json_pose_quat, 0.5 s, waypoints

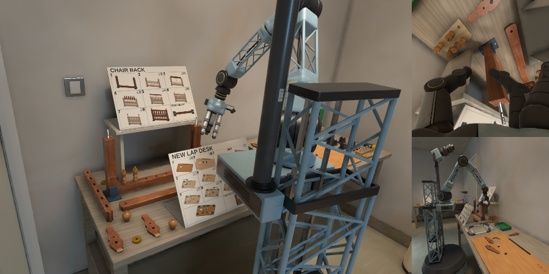R 634 66 989, 9 27 -96, -91 41 3, 36, tips 0 -31 176, 30 124 157, 0 29 178, -30 125 157. Base. Camera -628 640 1469, 85 -38 -35, -39 -92 6
{"arm": {"position": [0.634, 0.066, 0.989], "rotation": [0.111, -0.536, 0.832, 0.090], "gripper": 0.036, "thumb": [0.000, -0.031, 0.176], "index": [0.030, 0.124, 0.157], "middle": [0.000, 0.029, 0.178], "ring": [-0.030, 0.125, 0.157]}, "base": [0.000, 0.000, 0.000]}

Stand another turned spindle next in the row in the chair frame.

{"arm": {"position": [0.735, 0.016, 0.921], "rotation": [0.136, -0.516, 0.838, 0.119], "gripper": 0.037, "thumb": [0.000, -0.032, 0.176]}}
